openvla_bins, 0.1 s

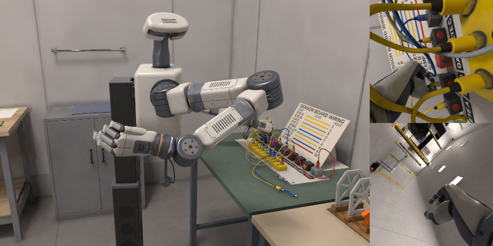R -210 24 815, -80 -40 45, -55 16 -82, 12, tips 15 28 125, 15 66 125, 6 44 74, -10 40 66, -22 39 59. L 525 64 1993, 43 32 85, -87 -11 48, 2, tips 13 -35 124, 17 -59 126, 7 -44 66, -10 -42 58, -22 -41 53. Base. Camera 710, 0 -96 -29

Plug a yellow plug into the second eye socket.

128 128 128 128 128 128 33 128 128 128 128 128 128 128 128 128 128 128 128 128 128 128 128 124 127 128 128 128 27 127 129 129 127 126 129 128 127 127 128 128 128 128 129 131 128 128 128
